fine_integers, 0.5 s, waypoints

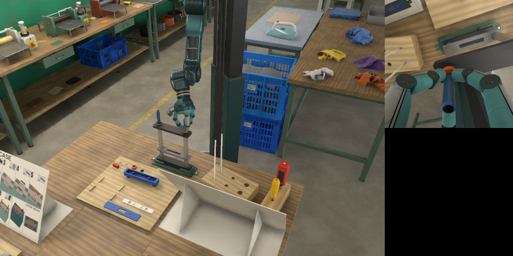R 293 355 289, 1 0 -100, -13 -99 0, 13, tips 0 -14 153, 12 7 152, -14 8 152. Base. Camera 723 1502 1166, -31 -75 -59, -92 39 -2
29319,35543,28890,-31303,2074,-138,1330,0,-1431,15261,1219,704,15216,-1425,823,15193,0,0,0

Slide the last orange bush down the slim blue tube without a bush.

29308,35537,29336,-31322,2074,15,2797,0,-2233,15253,1827,1066,15207,-2002,1167,15177,-6,0,-1
